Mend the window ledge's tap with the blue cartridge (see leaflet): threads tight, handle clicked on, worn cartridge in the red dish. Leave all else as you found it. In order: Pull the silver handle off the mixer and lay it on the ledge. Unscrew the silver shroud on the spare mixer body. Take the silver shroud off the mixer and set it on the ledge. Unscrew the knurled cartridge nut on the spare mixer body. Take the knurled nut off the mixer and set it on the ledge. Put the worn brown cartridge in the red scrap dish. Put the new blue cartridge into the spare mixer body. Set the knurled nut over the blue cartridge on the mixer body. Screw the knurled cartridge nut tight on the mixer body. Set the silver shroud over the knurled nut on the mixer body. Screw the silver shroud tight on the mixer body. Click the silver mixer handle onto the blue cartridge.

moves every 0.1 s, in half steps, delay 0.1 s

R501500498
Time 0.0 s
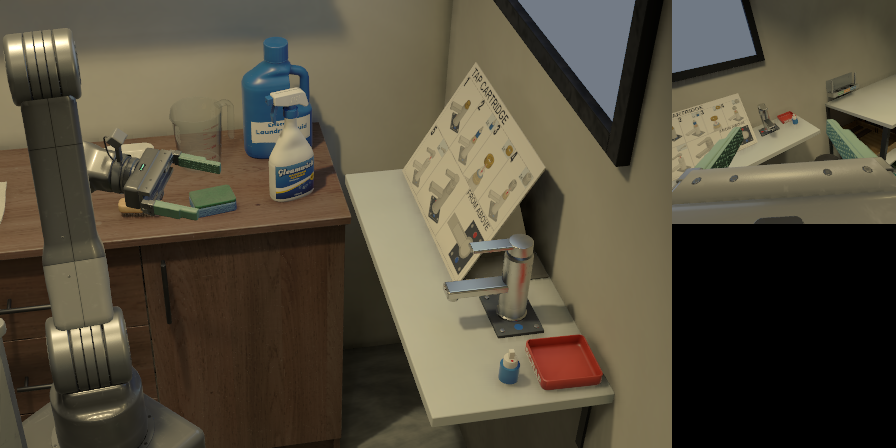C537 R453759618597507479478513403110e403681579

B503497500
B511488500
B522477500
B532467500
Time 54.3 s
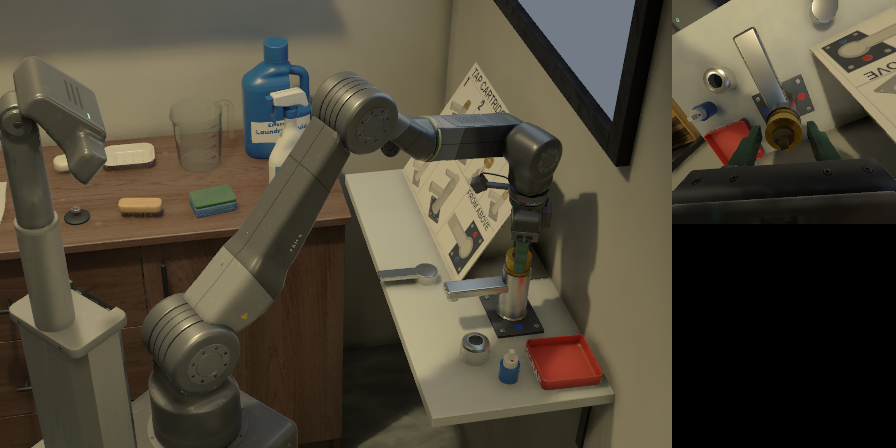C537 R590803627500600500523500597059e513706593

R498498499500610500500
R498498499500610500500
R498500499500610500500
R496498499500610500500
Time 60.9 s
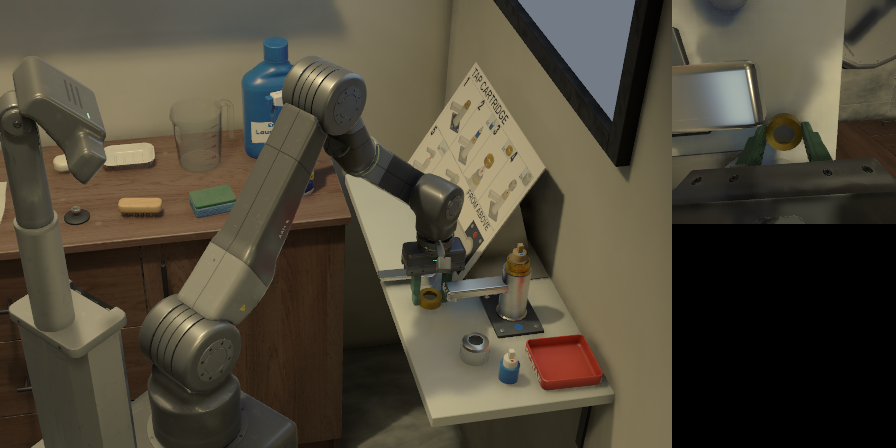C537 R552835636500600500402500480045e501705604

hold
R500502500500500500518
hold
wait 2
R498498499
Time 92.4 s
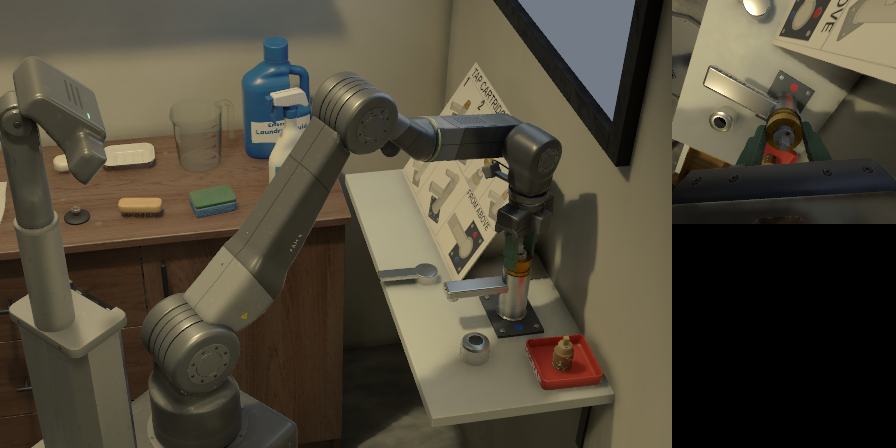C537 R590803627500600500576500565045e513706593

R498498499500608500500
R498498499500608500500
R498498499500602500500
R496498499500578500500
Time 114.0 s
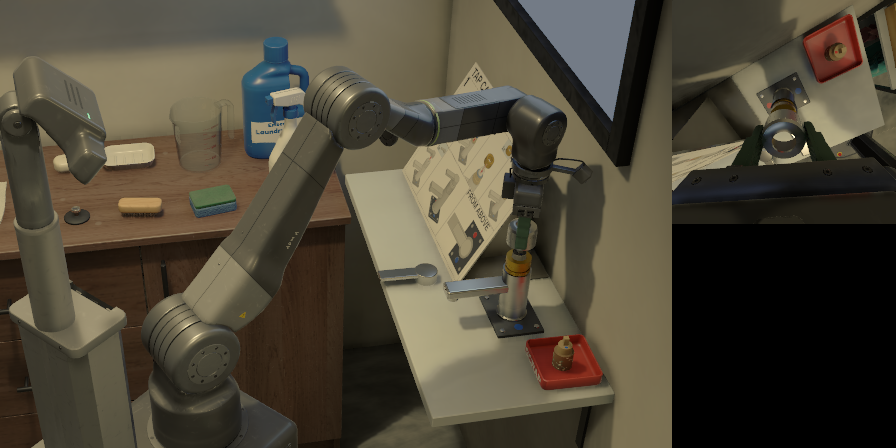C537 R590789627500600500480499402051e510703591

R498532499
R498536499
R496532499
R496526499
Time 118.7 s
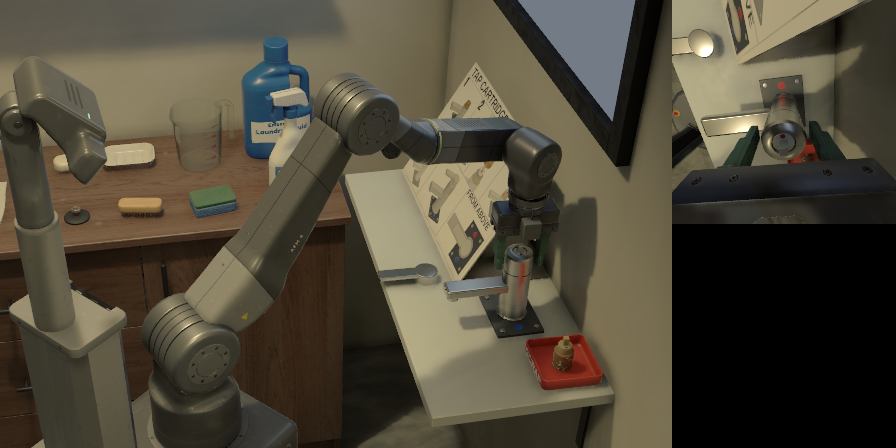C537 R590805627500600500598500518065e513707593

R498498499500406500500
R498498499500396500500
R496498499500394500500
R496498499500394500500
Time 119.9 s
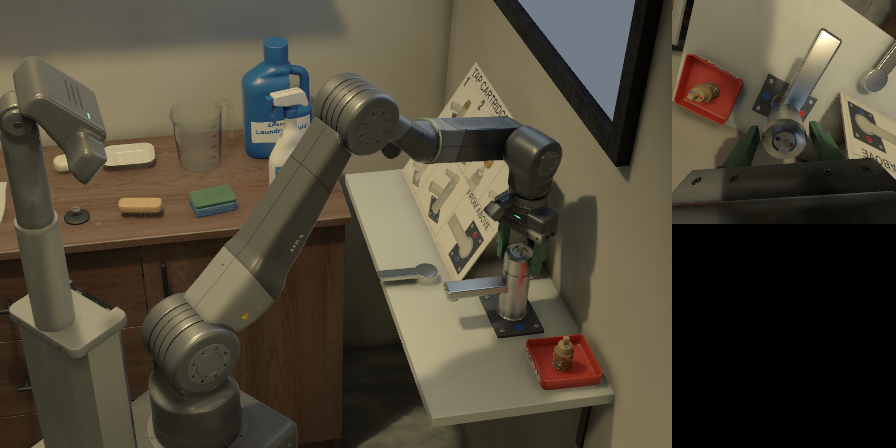C537 R590804627500600500424500565065e513707593

R496498499502396501500
R498498499502394501500
R498498499501394498500
R497498501501394498500
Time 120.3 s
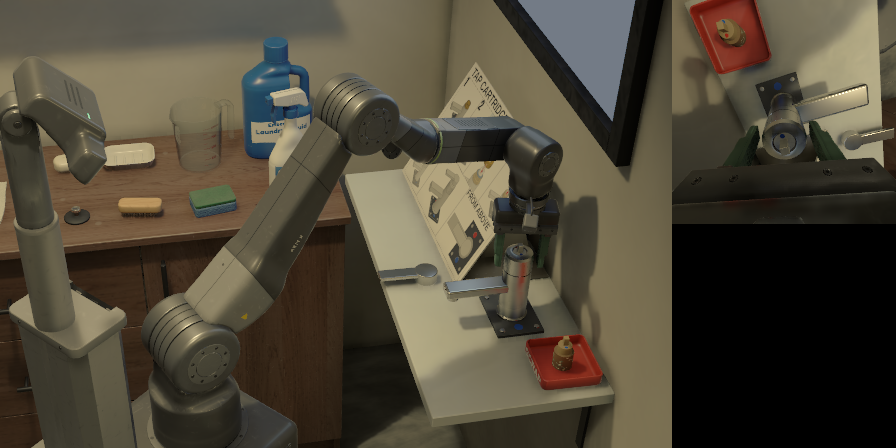C537 R590804627499600500400499492065e513706593

R496496501500394500500
R498498499500394500500
R498498499501394498500
R498498499501394498500
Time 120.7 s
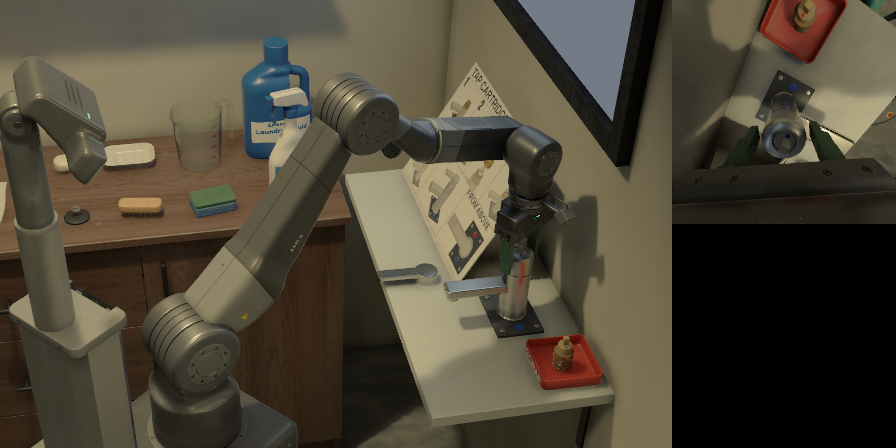C537 R590804627500600500436500424065e513706593

R496496499500416500460
R498498499500456500460
R498498499500484500460
R498498499500496500460
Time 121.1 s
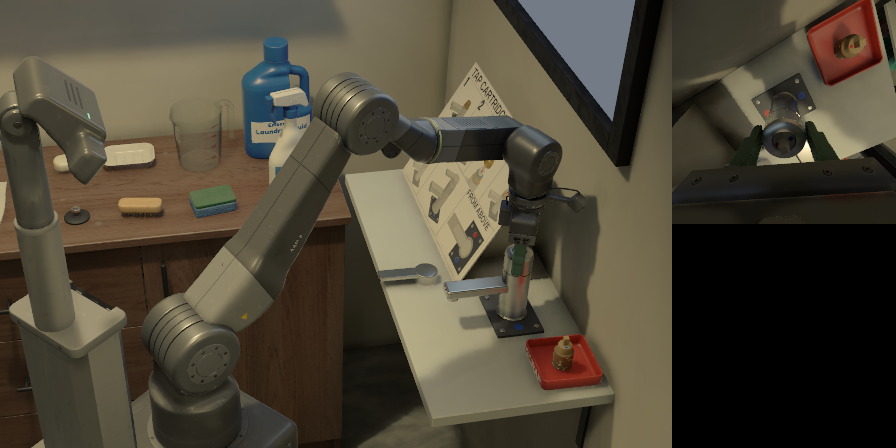C537 R590804627500600500480500402051e513706593

R498498499500500500490
R498498499500502500490
R498498499500500500490
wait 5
R498498499500544500500
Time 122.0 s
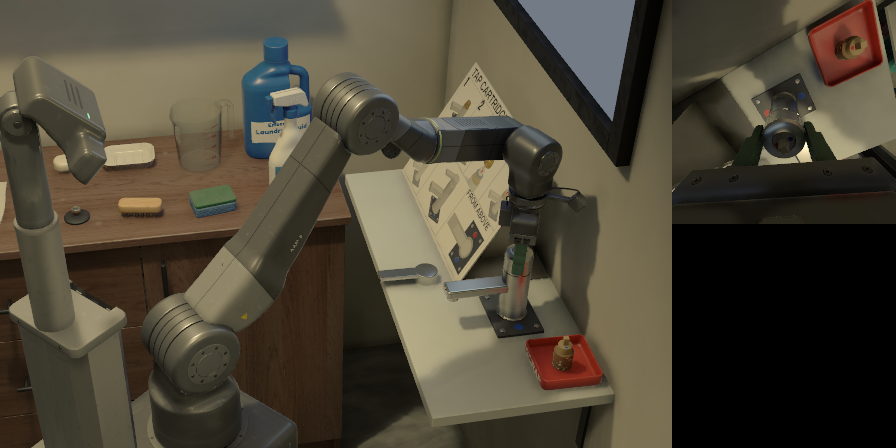C537 R590804627500600500481500402051e513706593

R498498499500586500500
R498498499500602500500
R498498499500602500500
R498498499500602500500
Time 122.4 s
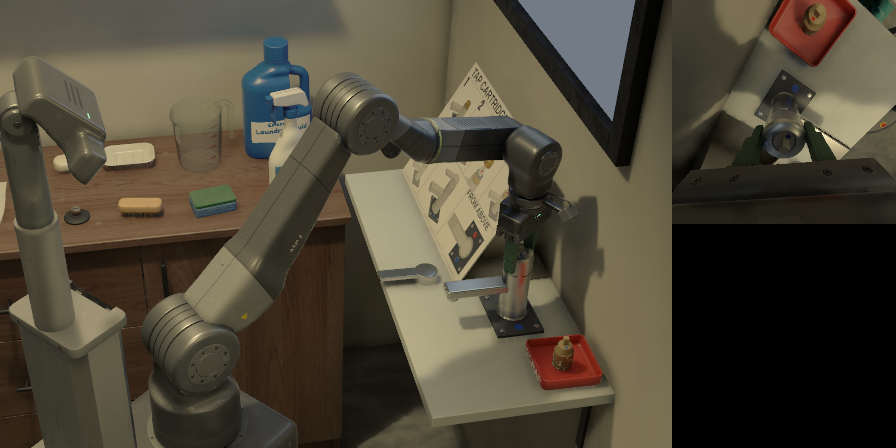C537 R590804627500600500429500430051e513706593

R498498499500602500500
R498498499500604500500
R498498499500604500500
R498498499500604500500
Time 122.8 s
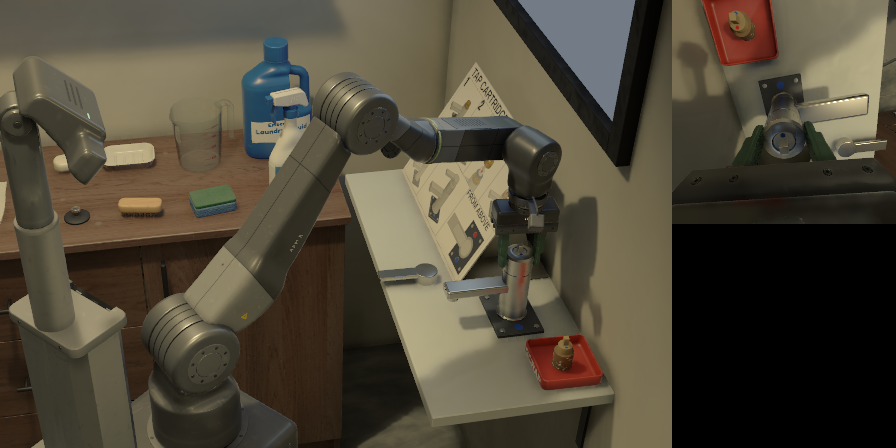C537 R590804627500600500400500499051e513706593

R498498499500602500500
R498498499500602500500
R498498499500604500500
R498498499500604500500
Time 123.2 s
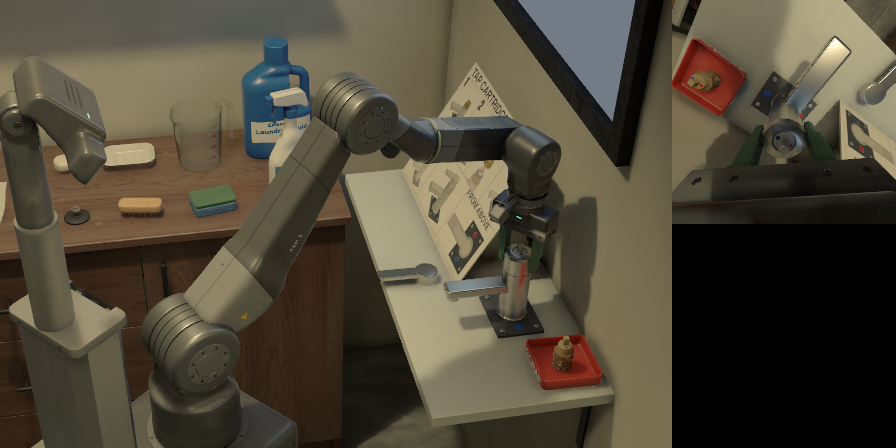C537 R590804627500600500427500568051e513706593

R498498499500604500500
R498498499500602500500
R498498499500602500500
R498498499502604501500
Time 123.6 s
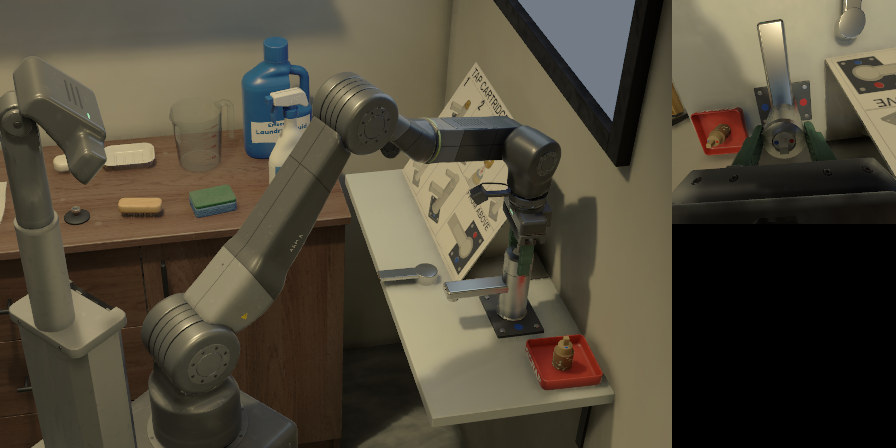C537 R590804627500600500494500600051e513706593

R498498499502604501500
R498498499500602500500
R498498499500602500500
R498498499502604501500
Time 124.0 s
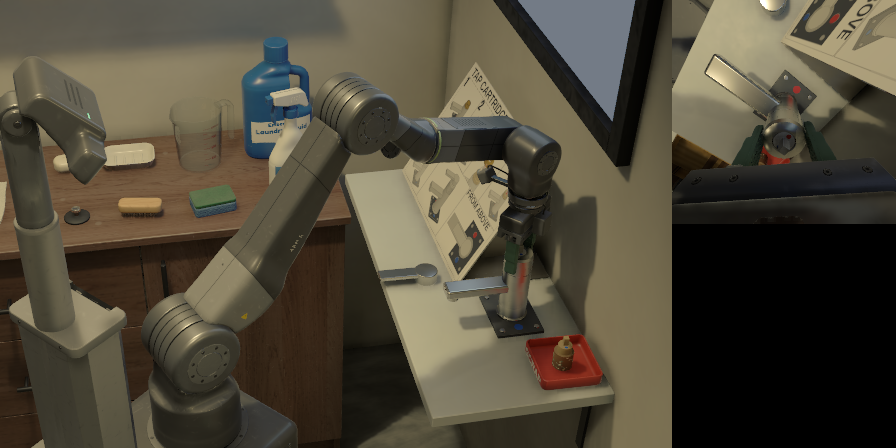C537 R590804627500600500565500576051e513706593

R498498499500600500500
R498498499500576500500
R498498499500550500514
R498498499500524500500
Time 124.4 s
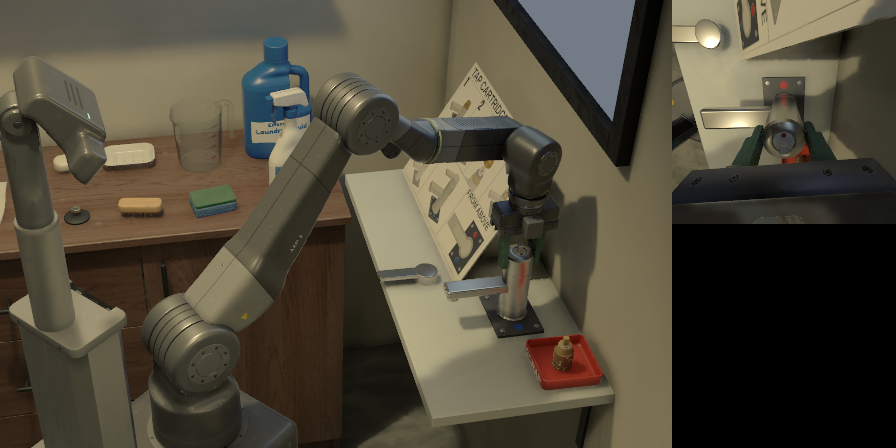C537 R590804627500600500597500522051e513706593

hold
hold
hold
hold
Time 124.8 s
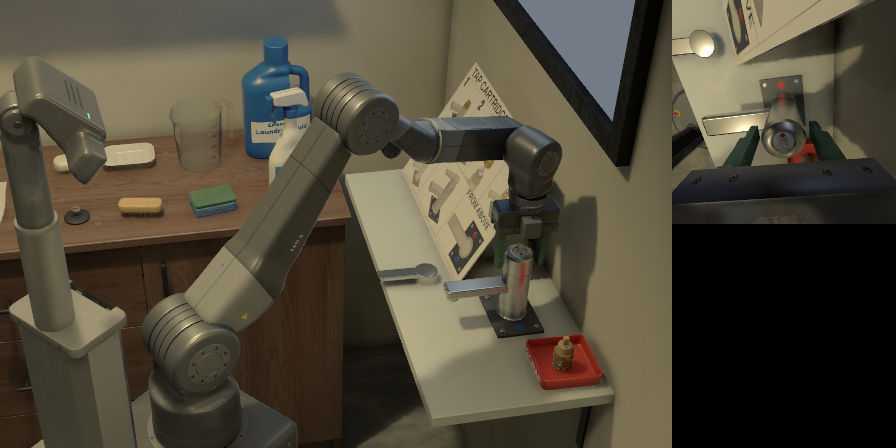C537 R590804627500600500599500516065e513706593

R496498499500494500500
R496498499500458500500
R498498499501416498500
R498498499501398498500
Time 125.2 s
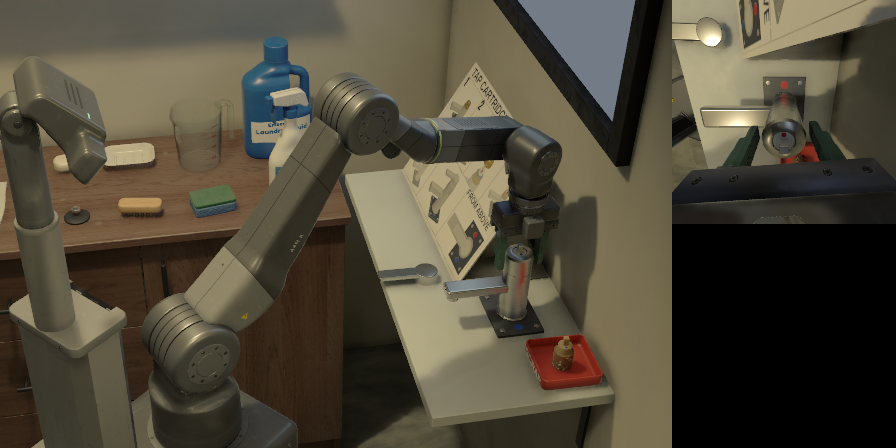C537 R590804627500600500593500537065e513706593

R498498499500396500500
R496498499500394500500
R498500499500394500500
R498498499500394500500
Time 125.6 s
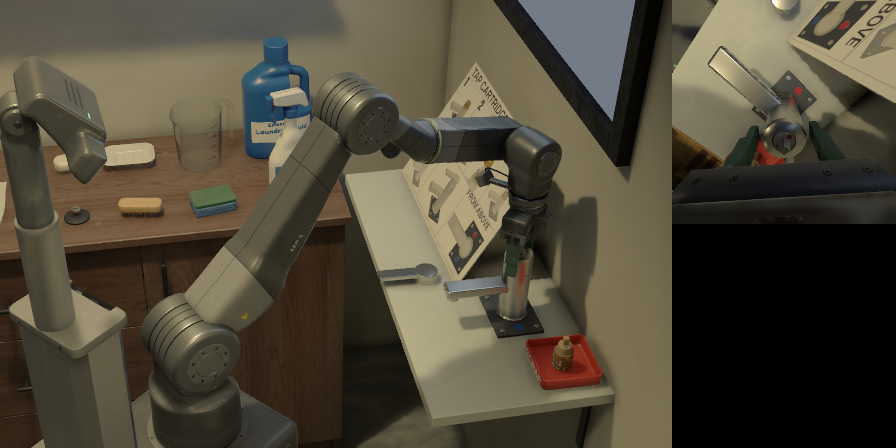C537 R590804627500600500540500592065e513706593

R498498499500394500500
R496498499500394500500
R496498499500394500500
R498498499500394500500
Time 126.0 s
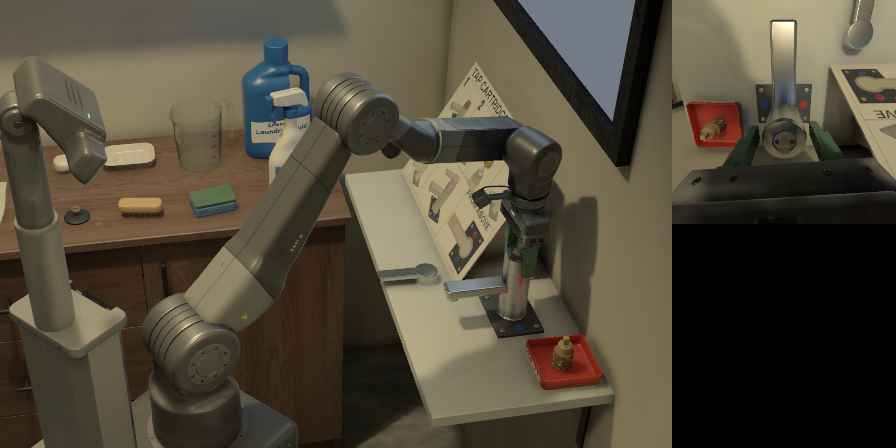C537 R590804627500600500463500593065e513706593

R498498499500394500500
R498498499501394498500
R497498501501396498500
R496498501500396500500
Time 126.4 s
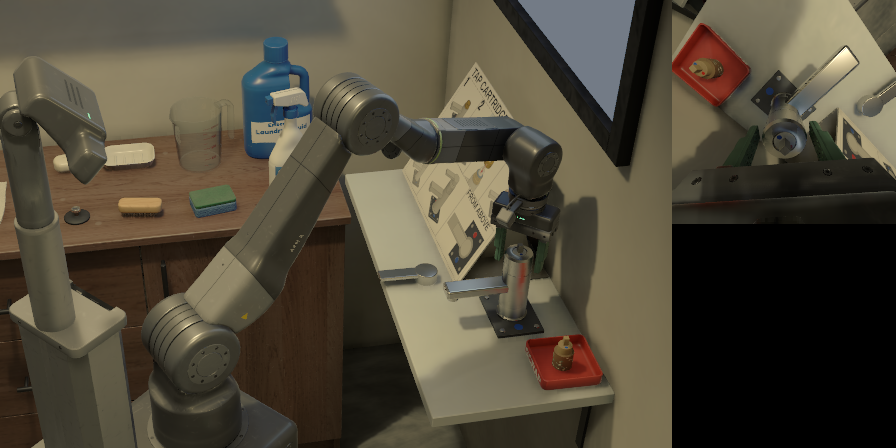C537 R590804627500600500408500540065e513706593

R496498499500394500500
R498498499500394500500
R498498499501394498500
R498498499501394498500
